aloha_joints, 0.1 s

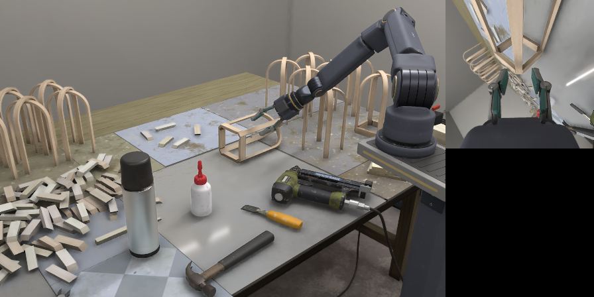R joints 42 72 43 97 61 12 156, 650 54 138, 50 60 -62, -69 -16 -71, 46. Camera -546 820 736, 80 -42 -44, -47 -88 -1
[0.730, 1.256, 0.749, 1.694, 1.061, 0.201, 2.718, 0.48]

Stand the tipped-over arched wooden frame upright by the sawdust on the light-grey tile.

[0.723, 1.248, 0.739, 1.698, 1.087, 0.205, 2.702, 0.48]
